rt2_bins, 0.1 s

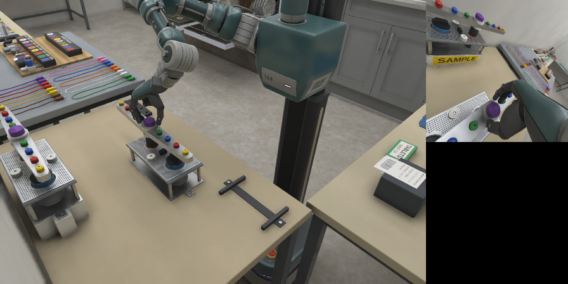R 477 -144 962, 0 0 -100, 52 -86 0, 42, tips 16 19 124, 24 76 125, 7 77 126, -10 41 60, -22 40 54. Base. Camera 834 559 1458, -52 -61 -60, -76 65 -1

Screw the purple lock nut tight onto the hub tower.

0 129 128 129 128 128 132 139 129 129 128 128 128 128 128 128 128 128 128 130 128 128 128 128 128 128
